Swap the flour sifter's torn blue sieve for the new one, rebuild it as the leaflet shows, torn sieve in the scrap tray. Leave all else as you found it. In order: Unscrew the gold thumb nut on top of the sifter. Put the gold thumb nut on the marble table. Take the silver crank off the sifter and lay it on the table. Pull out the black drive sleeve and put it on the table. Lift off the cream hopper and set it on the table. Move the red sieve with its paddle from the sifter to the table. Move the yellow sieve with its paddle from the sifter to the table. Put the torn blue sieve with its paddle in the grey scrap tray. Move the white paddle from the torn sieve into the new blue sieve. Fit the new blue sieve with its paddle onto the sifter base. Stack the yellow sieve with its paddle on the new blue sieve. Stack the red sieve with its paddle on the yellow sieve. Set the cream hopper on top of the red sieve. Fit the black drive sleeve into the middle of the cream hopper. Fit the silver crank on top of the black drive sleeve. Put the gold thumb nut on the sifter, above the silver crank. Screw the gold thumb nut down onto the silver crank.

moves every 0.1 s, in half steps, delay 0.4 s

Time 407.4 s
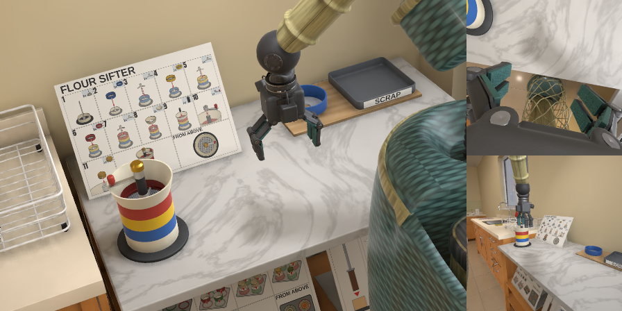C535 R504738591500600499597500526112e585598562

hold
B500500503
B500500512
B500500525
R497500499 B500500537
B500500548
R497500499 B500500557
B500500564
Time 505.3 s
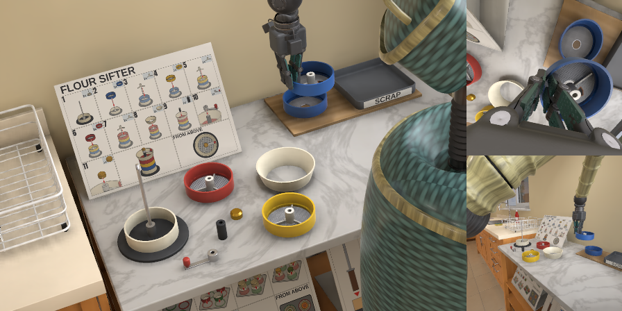C535 R517755691499600499593501537008e606635640

R578520569e540534514
R579518571e538536513
R577518571e535538511
R573518568e532538513
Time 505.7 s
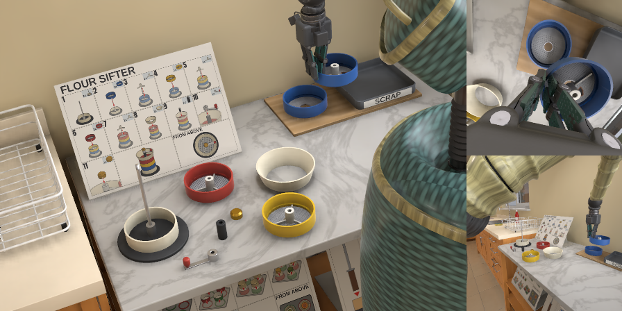C535 R534760707499600499593501537008e617643643

R573518566e527536512
R558518554e518530511
R536520532e509522508
R515516514503500497500e500514506
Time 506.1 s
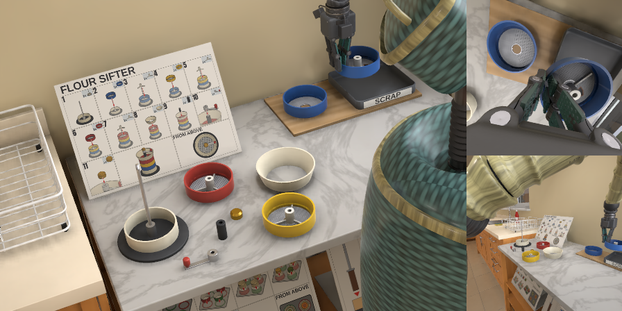C535 R551765723499600499593501537008e626652646

R502506499e497506503
R496494493
hold
hold
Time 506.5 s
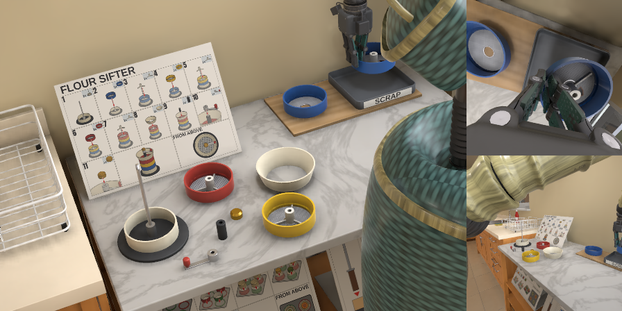C535 R561770732499600500593501537008e629657648

hold
hold
R492494490
R492494490
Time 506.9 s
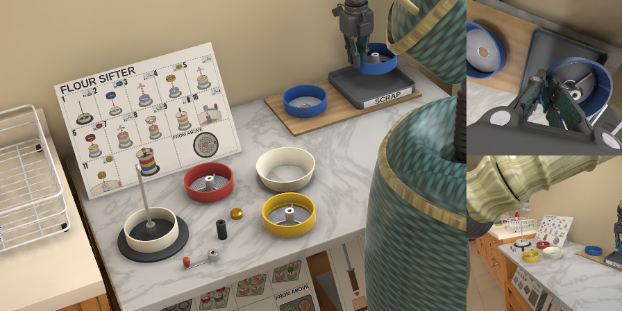C535 R561770732500600500593500537008e628655647

R493494492
hold
R497500497
hold
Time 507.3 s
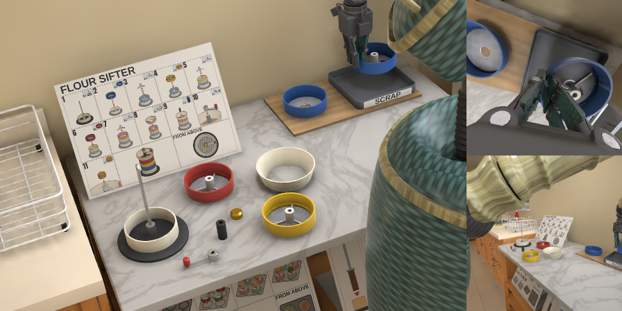C535 R560769731500600500593500537008e628653646

hold
R503518501
R503536503
R503552503
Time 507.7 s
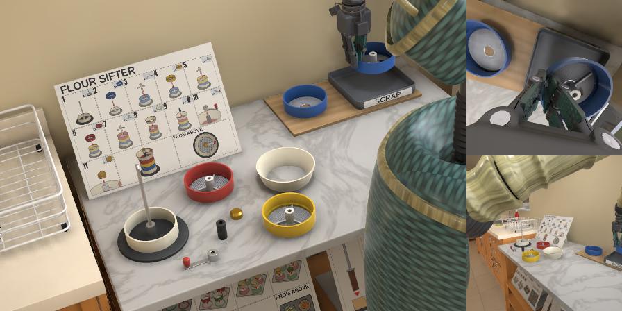C535 R559769730500600500593500537008e628654646

R504556505
R503552503e497538518
R501542504
R503534501
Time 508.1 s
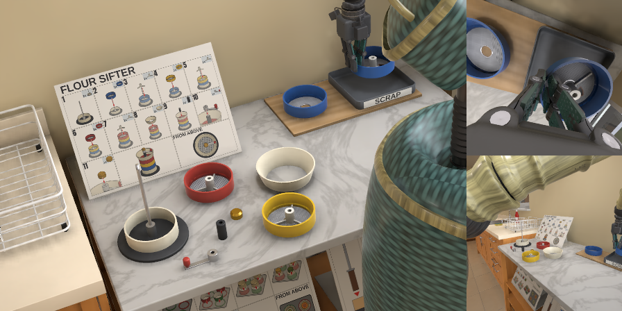C535 R559775730500600500593500537008e626658649

R500522500
R499508498
hold
hold
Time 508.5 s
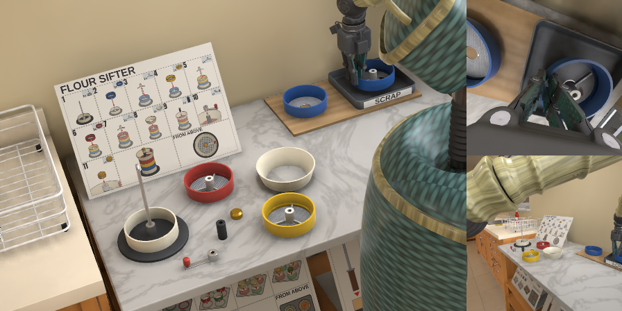C535 R560785731500600500593500537008e625664652

hold
hold
hold
R498496494
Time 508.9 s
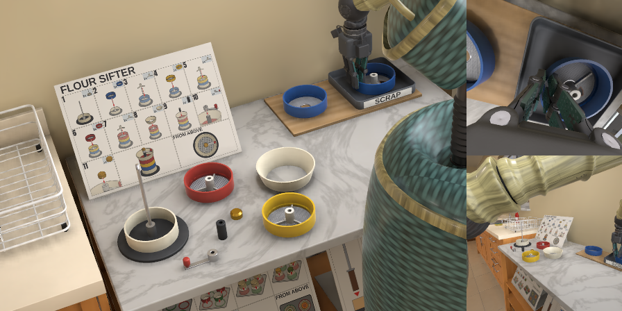C535 R560786731500600500593500537008e625663652

R499498496
hold
hold
hold
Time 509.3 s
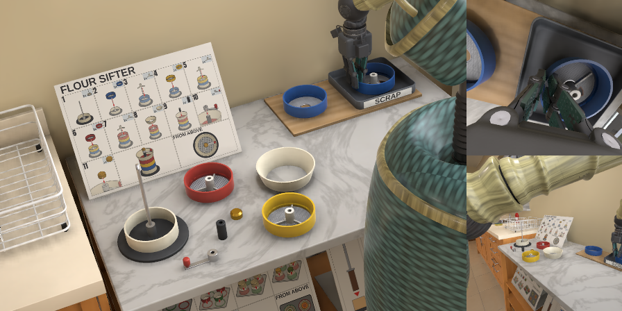C535 R560786731500600500593500537008e625662651

R501502497500500500522
hold
R499502498
hold
R500500500
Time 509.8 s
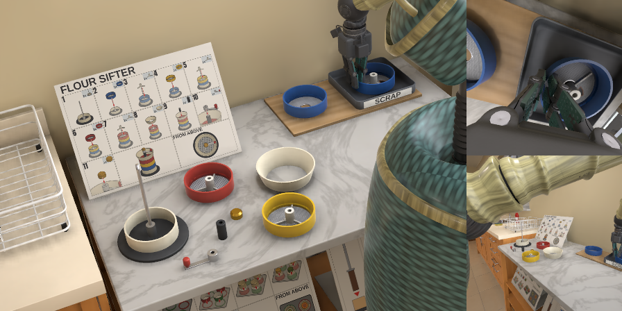C535 R560786731500600500593500537011e625662651

R502488499
R504472499500500500510
R516458505
R532456513e534506493
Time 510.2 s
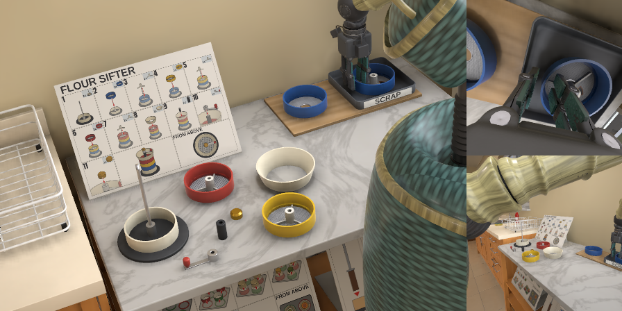C535 R560786731500600500593500537031e625662651

R546464518
R556482521
R544500519
R527516512
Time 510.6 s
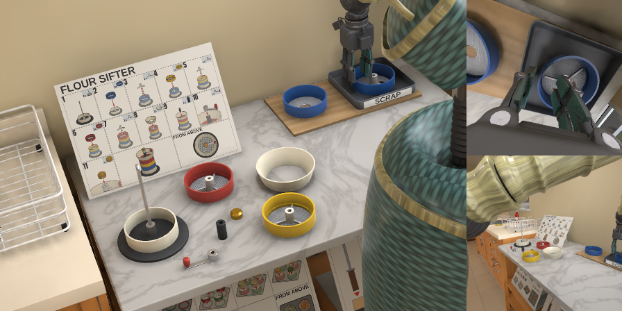C535 R563778732500600501593500537041e629660649

hold
hold
hold
hold
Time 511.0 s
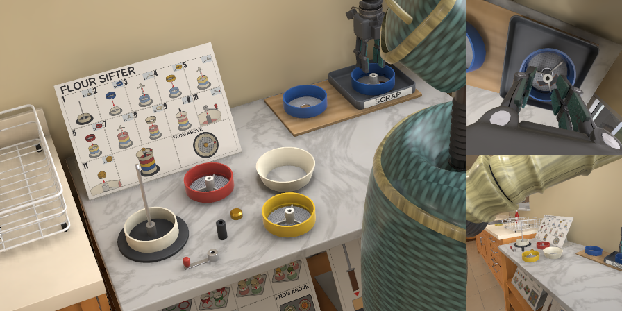C535 R572777736500600500593500537041e634663649

hold
R496494493
R495500491
R494512489
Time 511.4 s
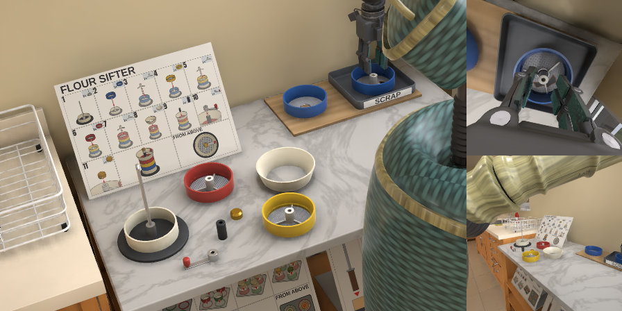C535 R573778737500600500593500537041e634662648

R494524489
R497532491e502546518
R497530492
R498528494
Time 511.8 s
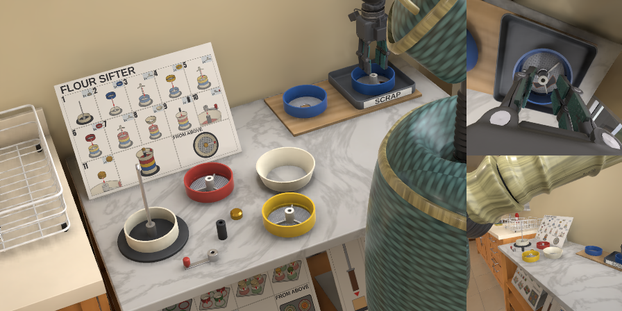C535 R573779737500600500593500537041e634661648

R497518497
hold
hold
R499500496500500500473
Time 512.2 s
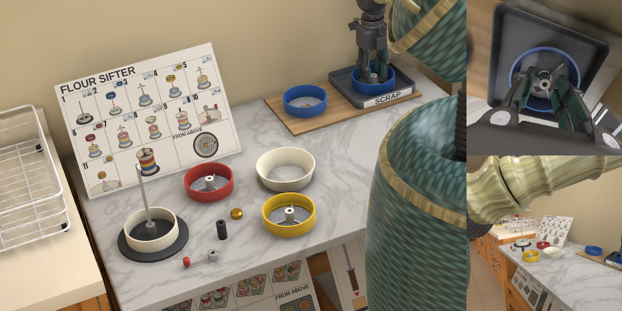C535 R573786736500600500593500537041e633663649

hold
hold
hold
R499498498
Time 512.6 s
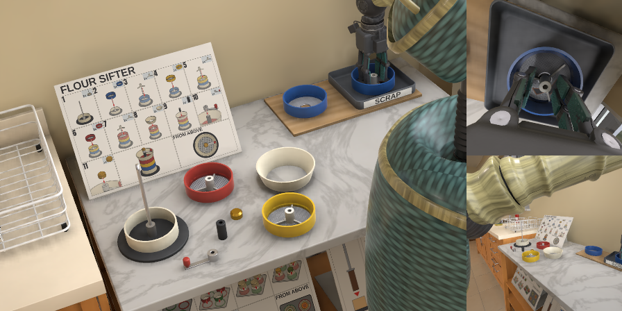C535 R573787736500600500593500537039e633664650

R499482498
R497460497500500500495
R482440491e506500498
R463434483
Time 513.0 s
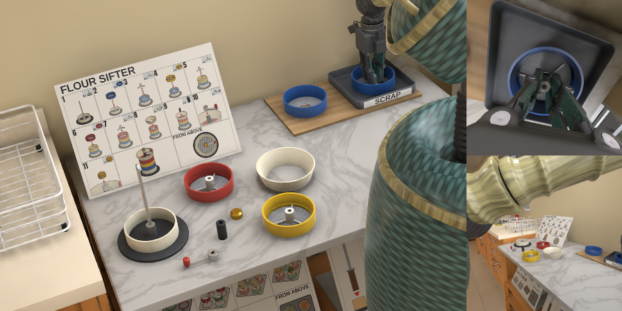C535 R573787736500600500593500537017e633664650

R432458472
R405484462
R395502457e444510521
R397502458e448516520
